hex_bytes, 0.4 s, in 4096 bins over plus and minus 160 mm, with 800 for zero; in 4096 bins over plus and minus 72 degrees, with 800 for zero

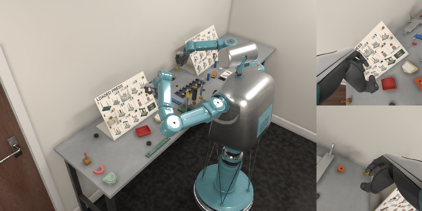R 170 1241 1990, 0 100 0, -49 -1 87, 32, tips 15 23 124, 24 70 125, 6 70 125. L -40 1091 1380, 0 100 0, 75 0 -66, 20, tips 17 -23 106, 17 -71 107, 7 -44 74. Base. Camera 1388, 0 64 76, 100 0 0

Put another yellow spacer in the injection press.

800800800800800800AA7800800800800800800800800800800800800800800800CC1800800800800800800800800800ACE490800
